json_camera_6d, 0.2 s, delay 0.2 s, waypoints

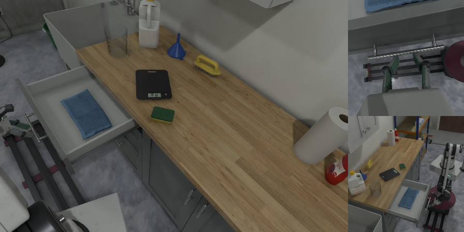R -659 67 959, 34 28 90, 65 62 -44, 41. Base. Camera 1633, 11 -65 -76
{"arm": {"position": [-0.659, 0.067, 0.959], "rotation": [0.681, -0.731, -0.027, 0.651, 0.622, -0.435], "gripper": 0.041}, "base": [0.000, 0.000, 0.000]}

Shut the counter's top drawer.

{"arm": {"position": [-0.580, 0.020, 1.011], "rotation": [0.680, -0.732, -0.027, 0.651, 0.621, -0.437], "gripper": 0.041}, "base": [0.000, 0.000, 0.000]}
